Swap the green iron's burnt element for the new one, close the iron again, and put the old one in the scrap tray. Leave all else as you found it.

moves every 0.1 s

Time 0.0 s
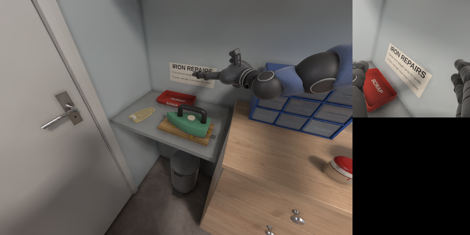C538 R541543395469507595590470531152t500408677i515590678m485590678e653472270

R498499499
B497504500
B490513500
B480525500
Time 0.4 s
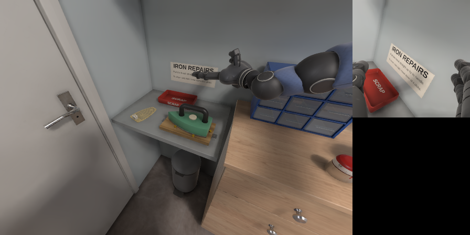C538 R540543395469507595590470532152t500408677i515590678m485590678e651471270

B472534500
B468540500
B467542499
B469539499
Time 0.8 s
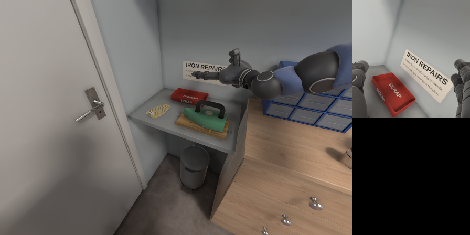C538 R540543395469507595590470531152t500408677i515590678m485590678e655471272

B475531500
B483520500
hold
hold
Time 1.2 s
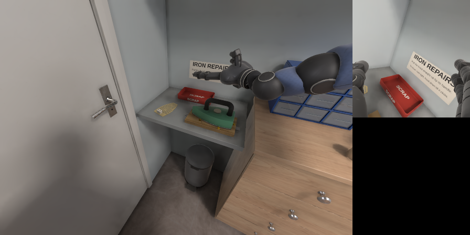C538 R542543395469507595590470531152t500408677i515590678m485590678e654472271

hold
hold
hold
R496497498
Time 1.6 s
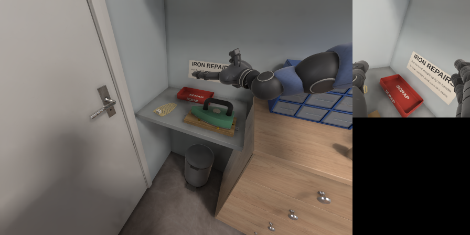C538 R540543395469507595590470531152t500408677i515590678m485590678e653472270

hold
hold
hold
hold
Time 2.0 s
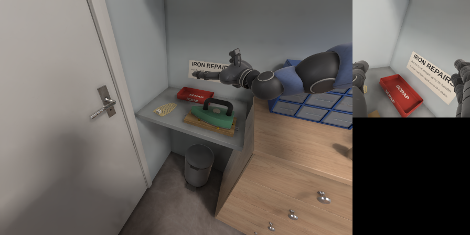C538 R541543395469507595590470531152t500408677i515590678m485590678e653472270

R497501504498504506500t500505500i500495500m500495500e500506509
R497503510496508513500t500512500i500488500m500488500e496508519
R496505514495510517500e495512526
R497505514495511520500t500510499i500490499m500490499e495515529
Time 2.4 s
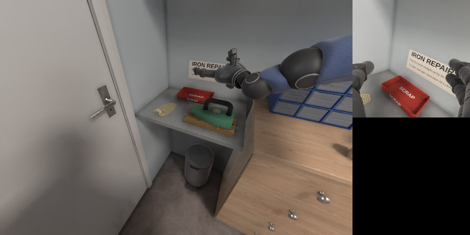C538 R540545400478507597597491522136t500420677i515579678m485579678e651474277

R498504513494510522500t500507499i500489499m500489499e495514526
R498503510493508523500t500507500i500489500m500489500e491505519
R499501506491507525500t500506500i500488500m500488500e497509514
R500500503488507527500t500507500i500487500m500487500e504511508
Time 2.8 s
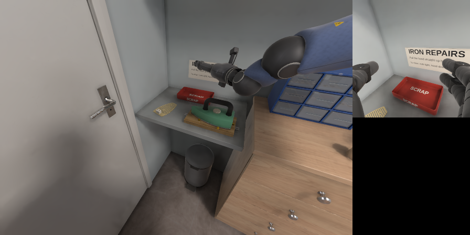C538 R540547404486513598595529510114t500428677i515565678m485565678e648478286

R504501496484506529500t500507500i500488500m500488500e508509498
R505499488481506530500t500508500i500488500m500488500e510500486
R506499482479508530500t500508500i500488500m500488500e508492479
R506499477478510528500t500509500i500488500m500488500e504487477
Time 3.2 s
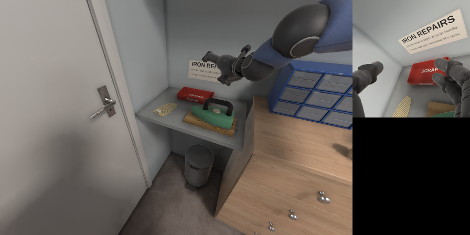C538 R543548398485534593573567487090t500437677i515550678m485550678e651478282

R507500474477513527500t500509500i500488500m500488500e504487477
R508502471476516526500t500510500i500488500m500488500e500484478
R508504469476519525500t500510500i500495500m500495500e497483480
R507505467477524524500t500511500i500495500m500495500
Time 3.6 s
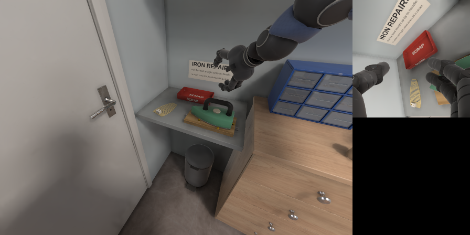C538 R547550387488556582541578453069t500448677i515539678m485539678e651471272

R507507466477527523500t500512500i500496500m500496500
R506509466478529521500t500512500
R505511466478531520500t500504499i500496499m500496499e489487496
R503510470481529517500t500514496i500487497m500487497e491489497
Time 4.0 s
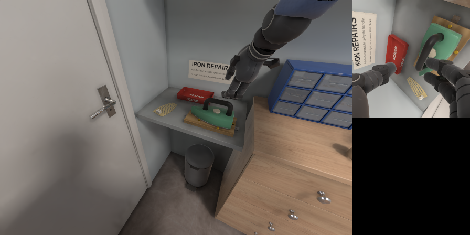C538 R551555370497580561482559421052t500460676i515535678m485535678e647465269

R501508477485522513500t500504500i500498500m500498500e496496500
R500505486490513508500t500513498i500492499m500492499
R499502494t500496502i500507502m500507502
R498500498499501500500
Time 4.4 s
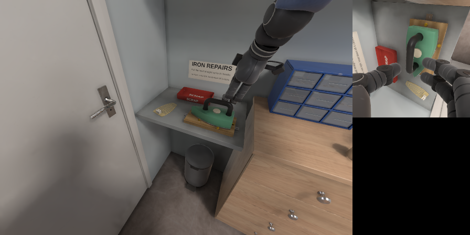C538 R552558365498586551463547420036t500470675i515529677m485529677e646463268

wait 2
Ri500501500m500501500
hold
R498498499
hold
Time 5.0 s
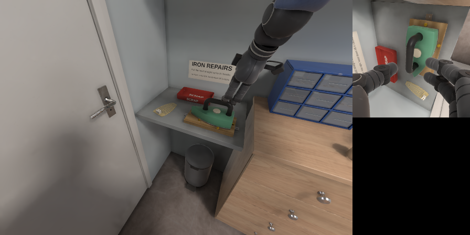C538 R552558365498586551463547420050t500463676i515536678m485536678e645463269

hold
R498499500
hold
R498500501t500504500i500495500m500495500
R495508508t500505500
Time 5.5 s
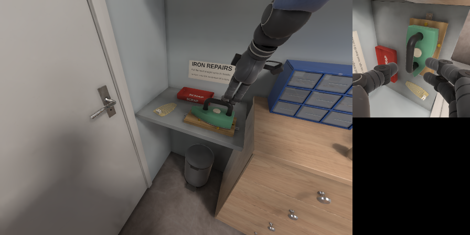C538 R551558366498586551463547420046t500465676i515534678m485534678e645463269

R492517516500500501500i500494500m500494500
R491526522t500503499i500497499m500497499
R494531523500501501500t500513496i500490497m500490497e496515528
R496529519t500504499i500497499m500497499e497514523
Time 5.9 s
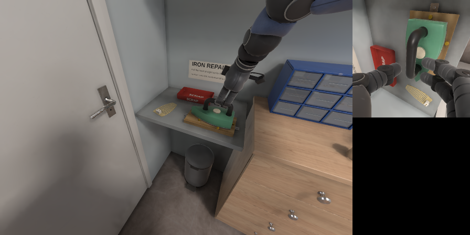C538 R548570375498586551462546420029t500474674i515526677m485526677e642467280

R497523514t500509498i500492498m500492498e500514518
R498519511t500501503i500497502m500497502e501513515
R498516509t500507502i500491501m500491501
R498508505i500495502m500495502
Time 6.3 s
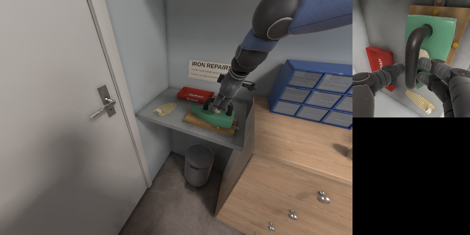C538 R548578380497586551462546420020t500477677i515520678m485520678e641471287

R499502501t500512495i500491497m500491497
Rt500525487i500483492m500482492
Rt500534480i500475487m500474487
hold
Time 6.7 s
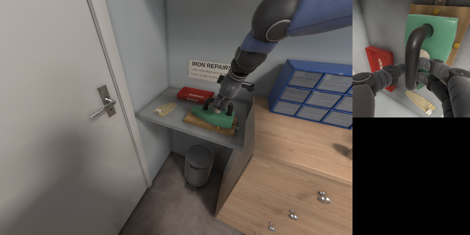C538 R548579380497586551462546420017t500479676i515519677m485519677e641472288

Rt500535481i500474488m500473488
R499497498
R499492498
R499486498
R498481498
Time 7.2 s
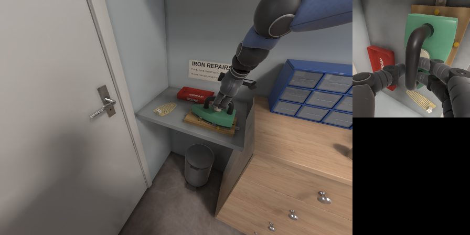C538 R548576380497586551462546420017t500480675i515519677m485520677e641471287

R499482499
R501479499
R506476497e506493484
R519478490e517497474
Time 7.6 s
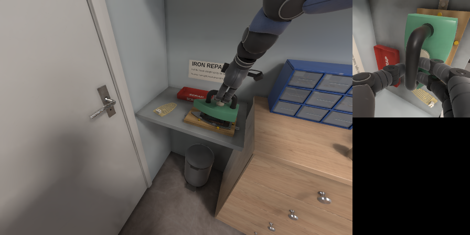C538 R551567379497586551462546420017t500480675i515519677m485520677e642469282

R534483483e529507466
R545487480e537514460
R548491479e537517457
R548493479500501499500e536520457
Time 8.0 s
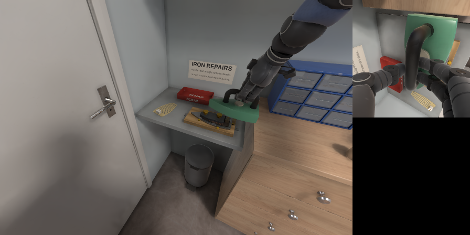C538 R570563371497586551462547420016t500480675i515519677m485520677e656473265

R548495478e535523457
R548497478e534525457
R549498478499501500500e532528456
R549500478e530531456
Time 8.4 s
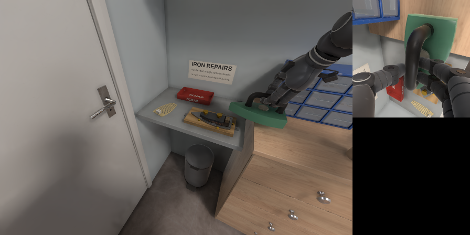C538 R592562362497586551461546420016t500480675i515519677m485520677e671483246

R549501478e527533457
R548502478500501499500e525534458
R546505479e522536461
R539508482e518534468
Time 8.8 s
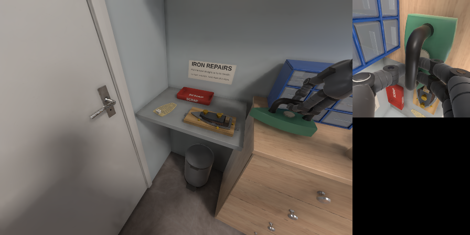C538 R611564354498586551461546421016t500480675i515519677m485520677e682498228

R529512487499501499500e514528477
R515513493e509519488
R503513498t500526488i500480492m500478491e505511496
Rt500509497i500493498m500492498
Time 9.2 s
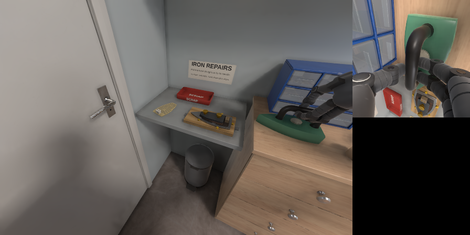C538 R619570351499586551460546421017t500480675i515519677m485520677e685506222

R498500499t500499500i500501500m500501500
Rt500498500i500502500m500502500
Rt500498500i500503500m500503500
Rt500497500i500504500m500504500
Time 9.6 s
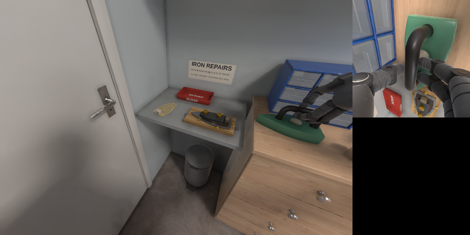C538 R620571350499586551460546421023t500476676i515522678m485522678e685505222

Rt500493500i500507500m500508500
Rt500492500i500507500
Rt500495500
R499497499
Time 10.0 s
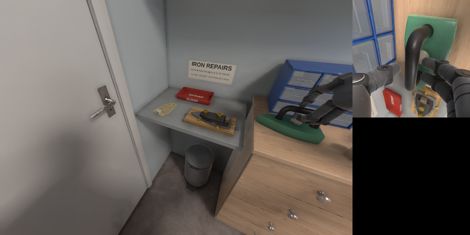C538 R620571350499586550460546421037t500469676i515529678m485529678e685505222

R499489494
R497481490500502501500t500503501i500497501m500497501
R489479493498509503500t500503500i500498500m500498500
R480481499496518505500t500515495i500488497m500488497
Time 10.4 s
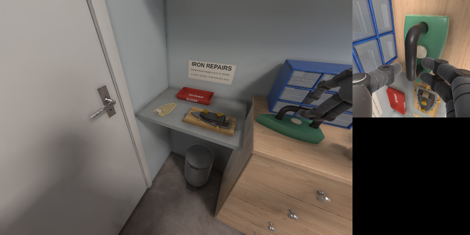C538 R617564348501587549452543424033t500472676i515527678m485528678e684503222

R471486508496527508500t500505499i500496499m500496499e479459531
R466490512497532510500t500513496i500490497m500490497e473457538
R465493513499534511500t500493503i500505502m500504502e474464539
R465496514502534512500i500505502e478474535
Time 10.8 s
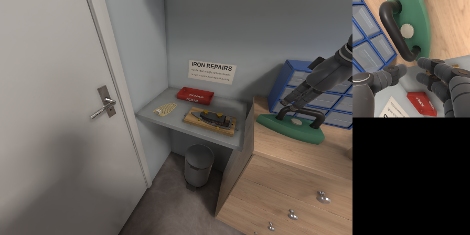C538 R605561352509590544420532450016t500481674i515520676m485520676e673484238

R466498514505534513500t500491503e480480531
R466499514506534516500e483486529
R464501516507534518500e487491527
R463503517507534520500e487494528
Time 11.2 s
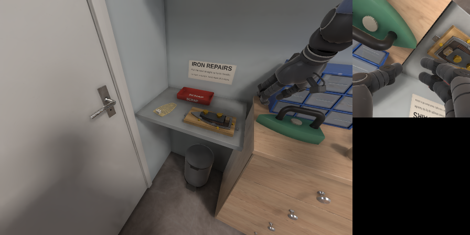C538 R589561360511588546401509506030t500473677i515526678m485525678e664475252

R462505517504535522500e487497530
R461505518501536524500e487499532
R461509520497538523500e482500539
R459512522491541523500e476501548
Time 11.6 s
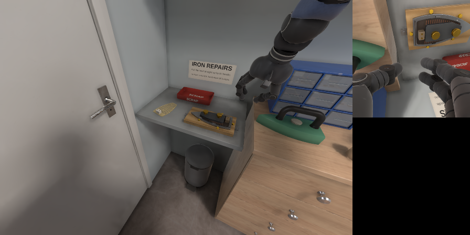C538 R572565368505592540422479558030t500473677i515526678m485525678e655472268

R460516522485540520500e471503554
R463519521481538515500e466504556
R467524518481535510500e458498550
R471530515482531506500e459502547
